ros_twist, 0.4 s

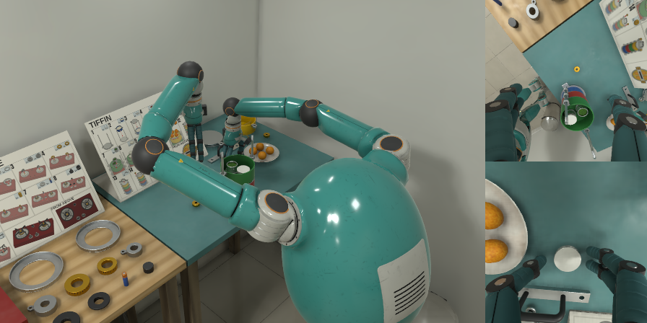R 637 -66 883, -1 -1 -100, -33 94 -1, 60, tips 0 -39 145, 12 38 146, -12 38 146. L 464 203 1149, 1 0 -100, 90 -43 1, 126, tips 0 75 146, 12 -74 147, -12 -74 147. Base. Camera -633 823 1945, 66 -49 -57, -59 -81 0

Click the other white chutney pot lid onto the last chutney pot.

right_twist: {linear: {x: 0.000, y: -0.001, z: -0.024}, angular: {x: 0.00, y: 0.00, z: 0.00}}
right_gripper: {position: 0.060}
right_thumb: {thumb_x: 0.000, thumb_y: 0.000, thumb_z: 0.000}
right_index: {index_x: 0.000, index_y: 0.000, index_z: 0.000}
right_middle: {middle_x: 0.000, middle_y: 0.000, middle_z: 0.000}
left_twist: {linear: {x: 0.000, y: 0.000, z: 0.000}, angular: {x: 0.00, y: 0.00, z: 0.00}}
left_gripper: {position: 0.126}
left_thumb: {thumb_x: 0.000, thumb_y: 0.000, thumb_z: 0.000}
left_index: {index_x: 0.000, index_y: 0.000, index_z: 0.000}
left_middle: {middle_x: 0.000, middle_y: 0.000, middle_z: 0.000}
cmd_vel: {linear: {x: 0.000, y: 0.000}, angular: {z: 0.000}}
